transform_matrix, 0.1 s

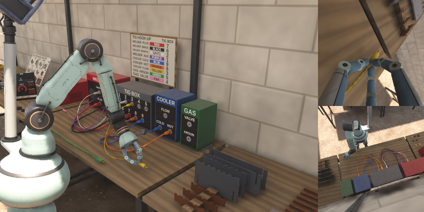R 306 -294 65, 1 -68 -73, -85 -39 35, 9, tips 0 -14 145, 9 5 144, -12 7 145. Base. Camera -507 -1253 782, 66 67 -33, 71 -70 1
matrix: 0.524 -0.852 0.009 0.306 -0.623 -0.390 -0.678 -0.294 0.581 0.350 -0.735 0.065; gripper: 0.009; thumb: 0.000 -0.014 0.145; index: 0.009 0.005 0.144; middle: -0.012 0.007 0.145
base: 0.000 0.000 0.000

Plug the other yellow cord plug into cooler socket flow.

matrix: 0.524 -0.852 0.006 0.305 -0.624 -0.389 -0.678 -0.293 0.580 0.352 -0.735 0.070; gripper: 0.000; thumb: 0.000 -0.008 0.142; index: 0.005 0.002 0.142; middle: -0.005 0.001 0.141
